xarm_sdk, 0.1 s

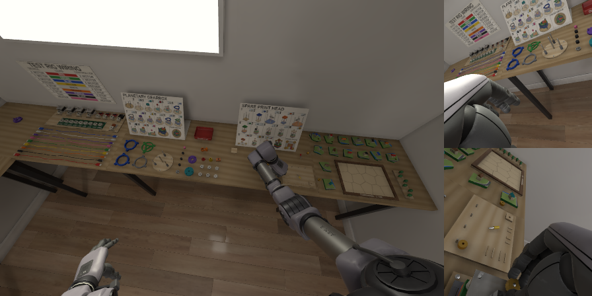R 406 -489 104, 1 -1 -100, -78 -63 0, 9, tips 14 35 124, 22 61 125, 5 57 125, -12 41 57, -27 39 52. L 370 320 271, 0 0 -100, -100 0 0, 96, tips 15 12 123, 26 -105 124, 5 -106 125, -16 -106 122, -40 -102 103. Base. Head -28 58. Camera 221 -32 961, 47 -25 -85, -47 -88 0
right.set_servo_cartesian([406.4, -489.1, 104.1, -179.9, -0.5, -51.1])
right.set_gripper_position(79)
right.move_thumb(13.8, 35.2, 124.0)
right.move_index(21.7, 60.8, 125.5)
right.move_middle(5.0, 57.4, 125.0)
right.move_ring(-11.6, 41.0, 56.7)
right.move_little(-27.4, 38.5, 52.2)
left.set_servo_cartesian([369.8, 319.6, 271.4, -179.9, 0.0, -90.0])
left.set_gripper_position(850)
left.move_thumb(15.0, 12.0, 123.1)
left.move_index(25.9, -105.4, 124.4)
left.move_middle(5.0, -106.2, 125.3)
left.move_ring(-16.1, -106.3, 121.7)
left.move_little(-39.7, -102.0, 103.2)
base.move(0.0, 0.0, 0.0)
head.move(-28.0, 58.0)

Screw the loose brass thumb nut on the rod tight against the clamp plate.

right.set_servo_cartesian([405.2, -489.7, 103.7, -180.1, -0.3, -53.7])
right.set_gripper_position(0)
right.move_thumb(16.2, 47.3, 120.1)
right.move_index(21.2, 54.7, 123.5)
right.move_middle(5.0, 52.5, 122.7)
right.move_ring(-11.6, 42.0, 56.0)
right.move_little(-27.2, 38.9, 51.5)
left.set_servo_cartesian([369.3, 319.6, 270.9, -180.0, 0.0, -90.0])
